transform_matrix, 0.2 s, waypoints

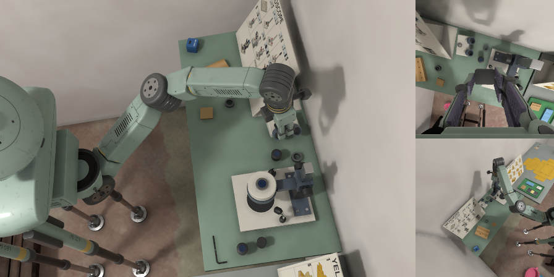R 820 45 333, 13 4 -99, 27 -96 -1, 39. Base. Camera 647 -413 1295, -4 43 -90, 99 -12 -10
matrix: 0.955 0.269 0.126 0.820 0.266 -0.963 0.041 0.045 0.133 -0.005 -0.991 0.333; gripper: 0.039
base: 0.000 0.000 0.000

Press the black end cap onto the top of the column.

matrix: 0.976 0.166 0.139 0.843 0.164 -0.986 0.024 -0.005 0.141 -0.001 -0.990 0.337; gripper: 0.028
